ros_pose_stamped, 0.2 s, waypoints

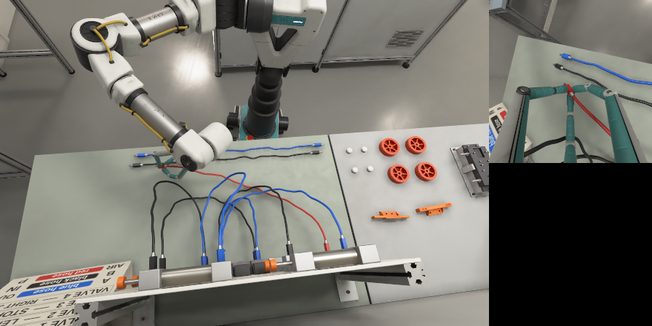R 489 -362 64, -2 -61 -79, 3 79 -61, 7, tips 0 -12 195, 8 5 198, -8 4 198. Base. Camera 797 -125 904, -38 3 -93, -6 100 6
pose: {position: {x: 0.4891, y: -0.3624, z: 0.0645}, orientation: {x: -0.017, y: -0.946, z: 0.324, w: 0.004}}
gripper: {position: 0.0075}
thumb: {thumb_x: 0.0000, thumb_y: -0.0120, thumb_z: 0.1955}
index: {index_x: 0.0081, index_y: 0.0050, index_z: 0.1980}
middle: {middle_x: -0.0078, middle_y: 0.0043, middle_z: 0.1982}
base: {forward: 0.0000, left: 0.0000, turn_left: 0.000}

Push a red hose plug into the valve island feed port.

pose: {position: {x: 0.4902, y: -0.3554, z: 0.0730}, orientation: {x: 0.000, y: -0.946, z: 0.323, w: -0.001}}
gripper: {position: 0.0594}
thumb: {thumb_x: 0.0000, thumb_y: 0.0170, thumb_z: 0.1845}
index: {index_x: -0.0408, index_y: -0.0203, index_z: 0.1660}
middle: {middle_x: 0.0411, middle_y: -0.0188, middle_z: 0.1652}
base: {forward: 0.0000, left: -0.0001, turn_left: 0.000}
